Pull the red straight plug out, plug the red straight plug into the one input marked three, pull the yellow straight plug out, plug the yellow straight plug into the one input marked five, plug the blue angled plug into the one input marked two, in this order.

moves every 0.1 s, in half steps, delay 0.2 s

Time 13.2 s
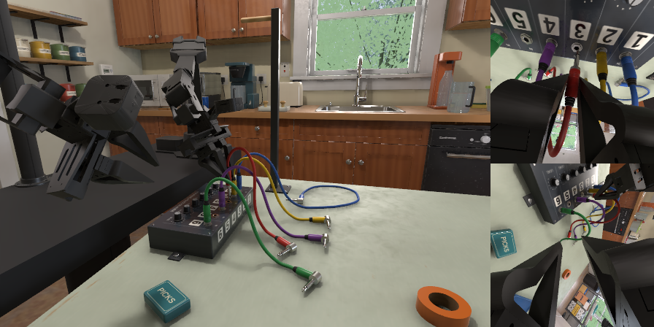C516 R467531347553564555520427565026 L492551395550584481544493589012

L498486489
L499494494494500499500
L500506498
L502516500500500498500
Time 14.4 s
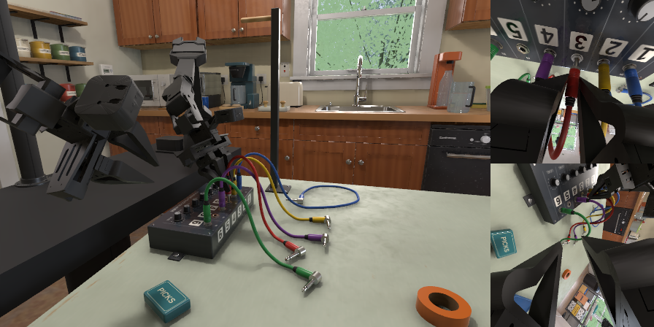C516 R467532347553564555520427565026 L492556395550584481544494590012

L495552515508498501500
L494566521510498504500
L494578525513498504500
L493578527
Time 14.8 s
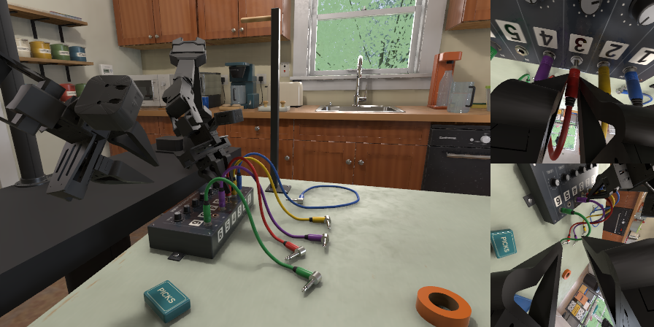C516 R467532347553564555520427565026 L492557395551584480544494590012

L494560523512498504500
L497518508504498503500
L499482492494500501500
L502474490
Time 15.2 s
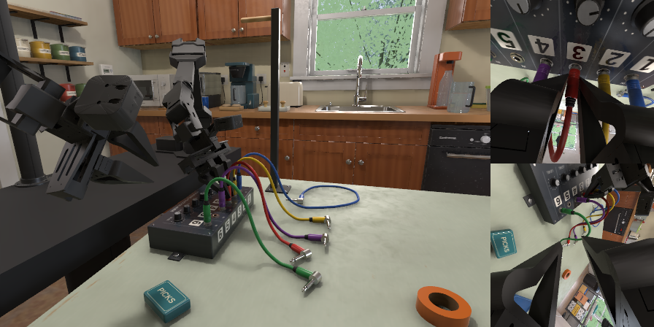C516 R467532347553564555520427565026 L492559395551584480544494589012

L502472488492500501500
hold
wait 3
L502472488492498499510
hold
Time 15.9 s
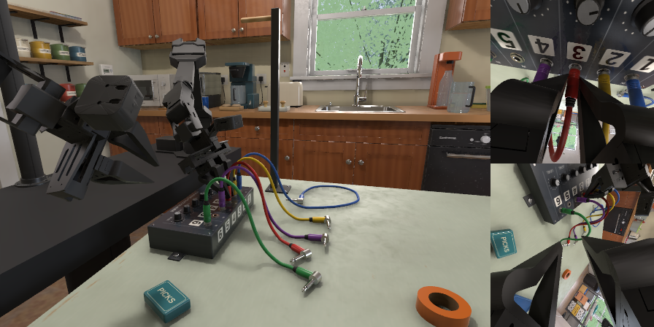C516 R467532347553564555520427565026 L492559395551584480545494589012

hold
hold
L500470490
L495456493492502499500
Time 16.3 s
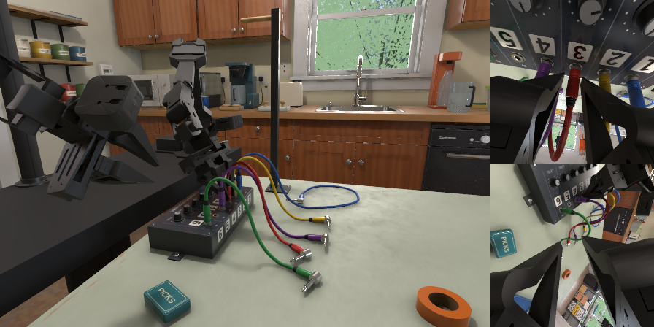C516 R467532347553564555520427565026 L492559395551584480544495590022

L486444498490502496500
L476438510
L470432521
L478436535490500498500
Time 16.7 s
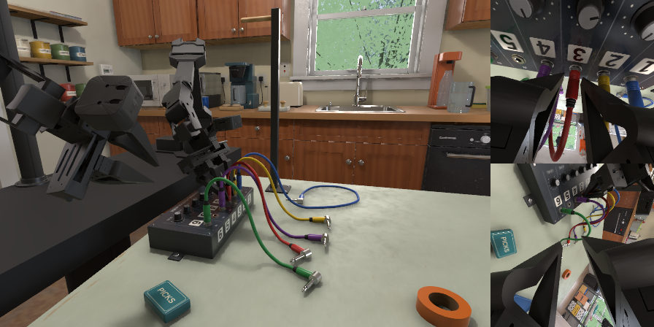C516 R467532347553564555520427565026 L491559396551584480544494589022

L493444541490500500500
L512454535489498502500
L527464521
L537484506494498501500
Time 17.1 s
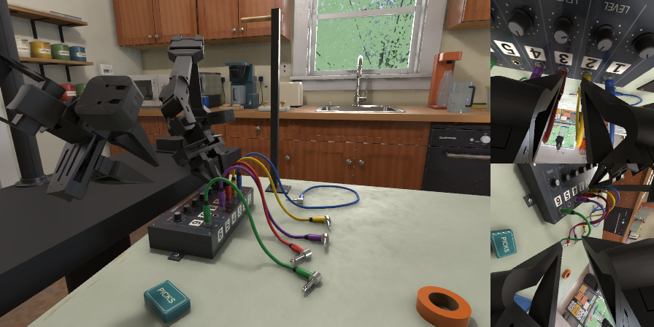C516 R467532347553564555520427565026 L488557402551584480544494589022

L539498494496500501500
L532500489
L524500488
hold
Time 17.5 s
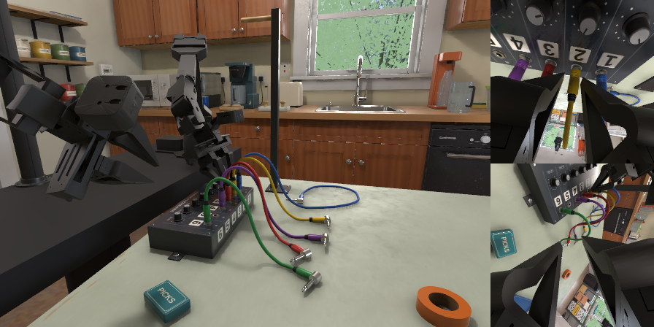C516 R467532347553564555520427565026 L493558404550584480544495590022

hold
L506488489496500499500
L506488491496500499478
L506488491
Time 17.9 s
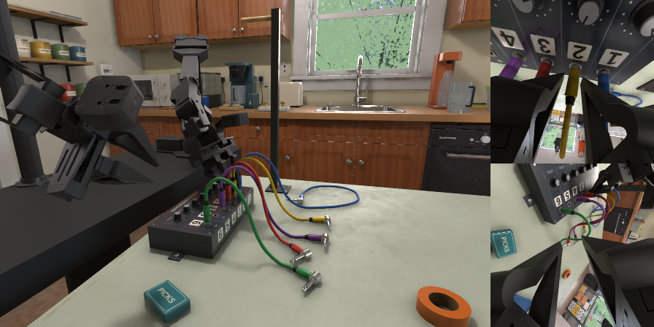C516 R467532347553564555520427565026 L494559403550585480544495590022

hold
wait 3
L505438481486498498500
L507394473477496494500
L507378473477492494500
